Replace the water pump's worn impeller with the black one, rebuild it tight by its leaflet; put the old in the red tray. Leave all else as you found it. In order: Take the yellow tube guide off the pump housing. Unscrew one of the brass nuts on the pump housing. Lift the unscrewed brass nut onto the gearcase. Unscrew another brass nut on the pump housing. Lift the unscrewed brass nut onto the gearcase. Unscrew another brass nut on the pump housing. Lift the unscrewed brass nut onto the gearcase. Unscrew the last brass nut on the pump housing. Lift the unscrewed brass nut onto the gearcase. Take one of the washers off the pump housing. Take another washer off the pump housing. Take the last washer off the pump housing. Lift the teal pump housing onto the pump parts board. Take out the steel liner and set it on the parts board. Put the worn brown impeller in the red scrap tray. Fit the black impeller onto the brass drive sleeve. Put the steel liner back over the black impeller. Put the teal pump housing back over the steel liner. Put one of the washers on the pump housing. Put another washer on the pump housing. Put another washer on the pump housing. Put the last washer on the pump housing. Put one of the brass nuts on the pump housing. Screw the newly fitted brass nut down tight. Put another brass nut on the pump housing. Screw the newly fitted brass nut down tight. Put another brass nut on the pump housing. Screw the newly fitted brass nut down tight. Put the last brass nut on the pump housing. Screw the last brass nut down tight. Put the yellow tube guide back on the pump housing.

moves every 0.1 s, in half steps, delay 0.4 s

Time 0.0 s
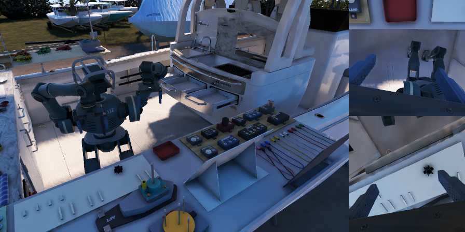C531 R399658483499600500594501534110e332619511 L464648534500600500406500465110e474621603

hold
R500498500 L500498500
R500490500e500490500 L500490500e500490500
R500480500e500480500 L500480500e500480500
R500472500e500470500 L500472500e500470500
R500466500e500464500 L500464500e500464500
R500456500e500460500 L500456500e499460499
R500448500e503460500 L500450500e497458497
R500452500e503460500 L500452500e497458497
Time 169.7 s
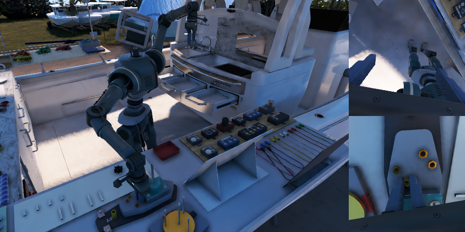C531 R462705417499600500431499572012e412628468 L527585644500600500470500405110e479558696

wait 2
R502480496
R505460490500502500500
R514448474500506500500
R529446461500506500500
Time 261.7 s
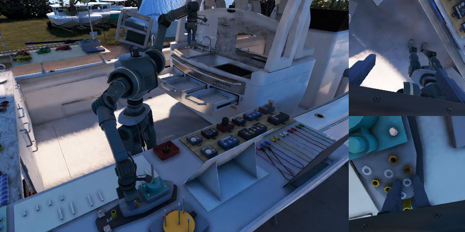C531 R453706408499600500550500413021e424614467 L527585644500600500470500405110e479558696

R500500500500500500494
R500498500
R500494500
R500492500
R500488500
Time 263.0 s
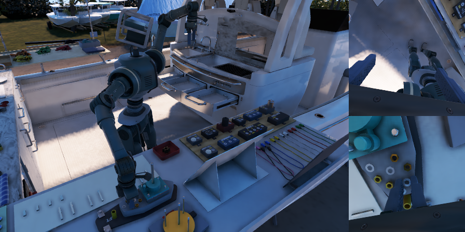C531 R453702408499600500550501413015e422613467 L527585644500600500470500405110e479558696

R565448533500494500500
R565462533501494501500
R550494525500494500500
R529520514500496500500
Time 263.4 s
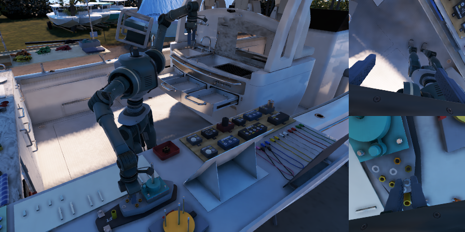C531 R459694411500600500553500415015e420607468 L527585644500600500470500405110e479558696

R511520506501498499504
hold
hold
R500500500
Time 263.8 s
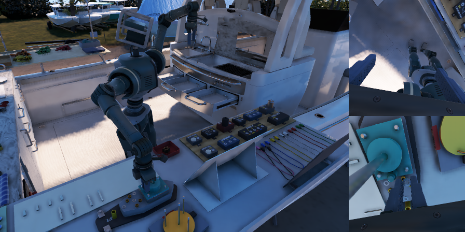C531 R471689418499600500556500417015e426603468 L527585645500600500470500405110e479558696

hold
hold
hold
R499512499
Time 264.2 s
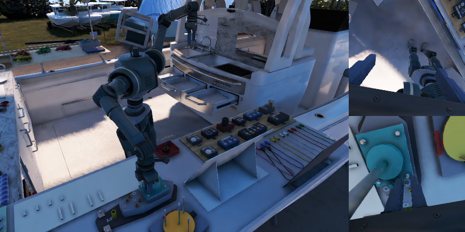C531 R471690418499600500557500418015e426603468 L527585644500600500470500405110e479558696

R497524497
R499526499
R501520499
R500514500
R500510500
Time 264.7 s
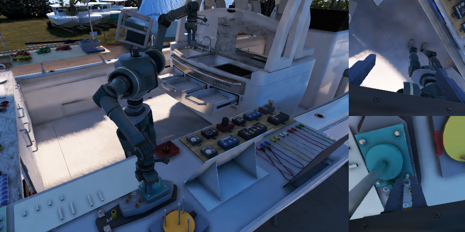C531 R471692418499600500557501418015e427605468 L527585644500600500470500405110e479558696

R500512500
R501512499
R500510500
R500506500500500500510
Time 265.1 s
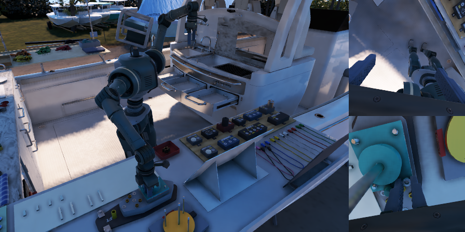C531 R471696418499600500557501418015e428606468 L527585644500600500470500405110e479558696

R500502500500500500506
R500502500
hold
hold
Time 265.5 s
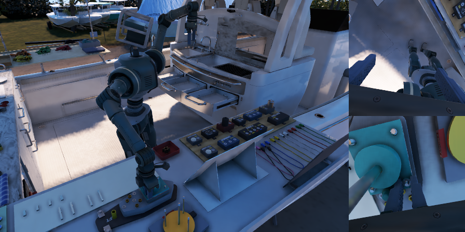C531 R471699417499600500557501418015e429607468 L527585644500600500470500405110e479558696

hold
R500484500
R496470496500502500500
R477476483500506500500
R455492473500510500500
R441512485500514500500
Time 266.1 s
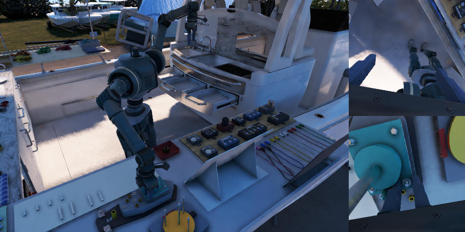C531 R471698418499600500557501418021e429606468 L527585644500600500470500405110e479558696

R439526506500514500500
R451528517500514500500
R466522517500518500500
R484512509500548500500
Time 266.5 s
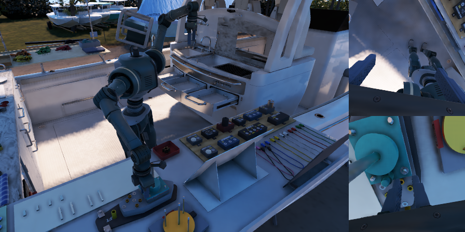C531 R464695414499600500552500415021e422607468 L527585644500600500470500405110e479558696

R494504503500580500500
R499500501501592501500
R501500501500588500500
R501500499500554500500
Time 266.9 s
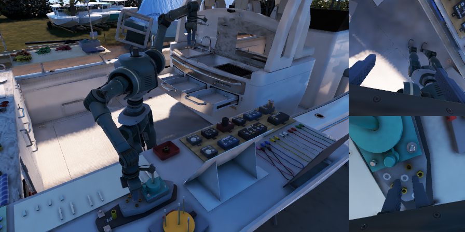C531 R455700417500600500538500408021e415608468 L527585644500600500470500405110e479558696

R500500500500518500500
R500500500
hold
R500502500
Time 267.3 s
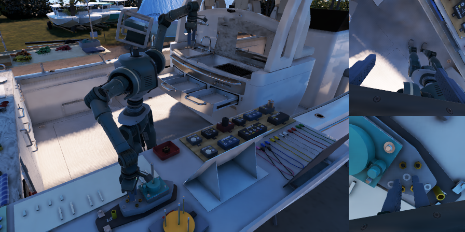C531 R455700417500600500475500403021e417606468 L527585644500600500470500405110e479558696

R500516500
R500528500
R499526499
R499516499
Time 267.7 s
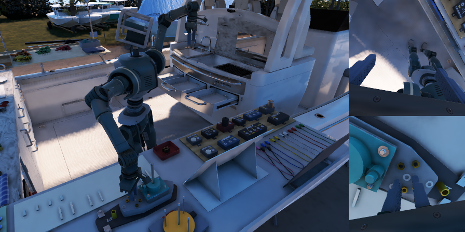C531 R455700417500600500472500404021e417606468 L527585644500600500470500405110e479558696

R500508500
R501504501
hold
hold
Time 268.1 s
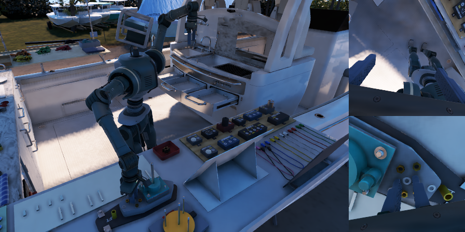C531 R455705417500600500472500404021e418609468 L527585644500600500470500405110e479558696

R500502500500500500489
hold
hold
hold
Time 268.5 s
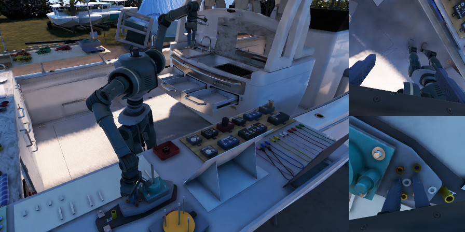C531 R455706417500600500472500404021e418609468 L527585644500600500470500405110e479558696

R500500500500500500495
hold
R501496499
R501492499
R500490500
R499488501
R500486500
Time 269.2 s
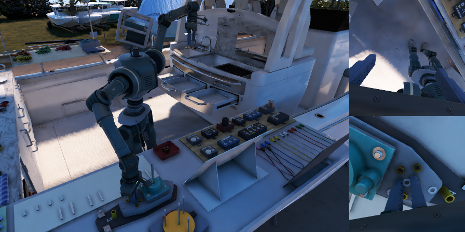C531 R455706417499600500472500404014e418609468 L527585644500600500470500405110e479558696

R500490500
hold
hold
hold
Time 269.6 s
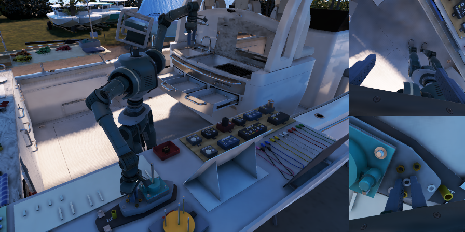C531 R455703417500600500472500404014e417607468 L527585644500600500470500405110e479558696

R503482503
R506464510
R513452526
R519446542
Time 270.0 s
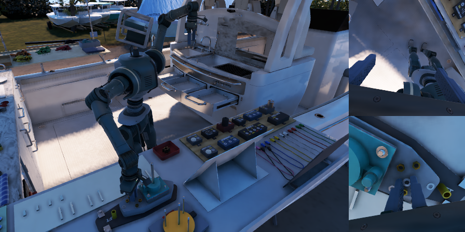C531 R455702417499600500472500404014e417607468 L527585644500600500470500405110e479558696

R527448551
R530460551501500501500
R522490537
R510516520
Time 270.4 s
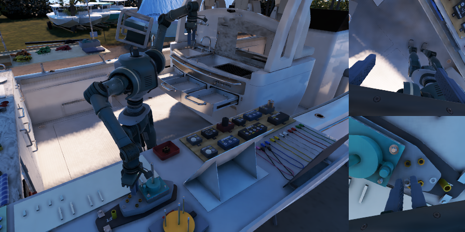C531 R458693422500600500472499404014e417597471 L527585644500600500470500405110e479558696

R504518507
R501508501
R500500500
hold
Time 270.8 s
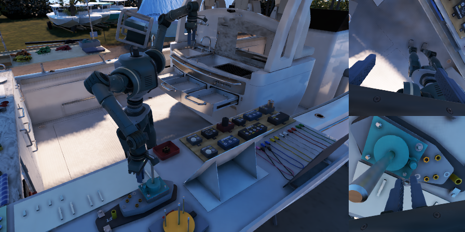C531 R462689431499600500472500404014e418591473 L527585644500600500470500405110e479558696

R500502500
R500514500
R500526500
R499526499
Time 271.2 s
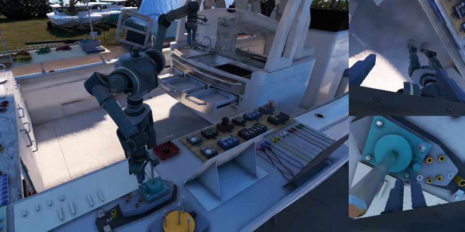C531 R462690431499600500472500404014e418591472 L527585644500600500470500405110e479558696

R500520500
R501512501
R500510500
R500512500
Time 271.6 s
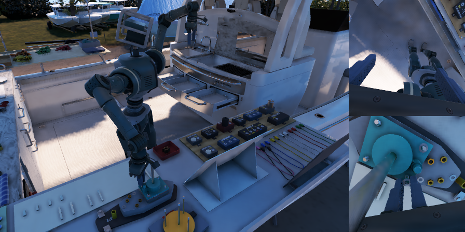C531 R462695431499600500472500404014e418594471 L527585644500600500470500405110e479558696

R500514500
R500510500
R500506500500500500510
R500502500500500500506
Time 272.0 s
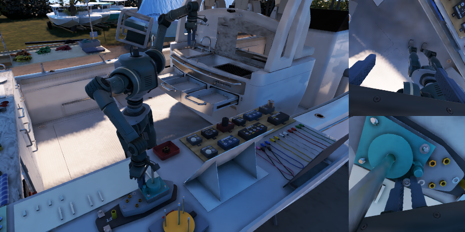C531 R462697431499600500472500404014e419596471 L527585644500600500470500405110e479558696

hold
hold
hold
hold
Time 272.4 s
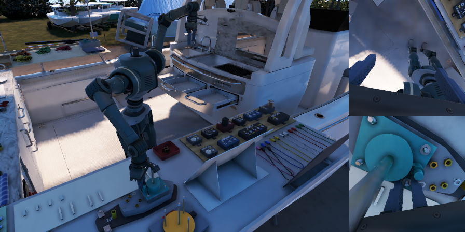C531 R462699431499600500472500404021e419597470 L527585644500600500470500405110e479558696

R500486500
R500474500500508500500
R500478500500546500500
R500492500500582500500
R497500503500576500500
R493500504500552500500
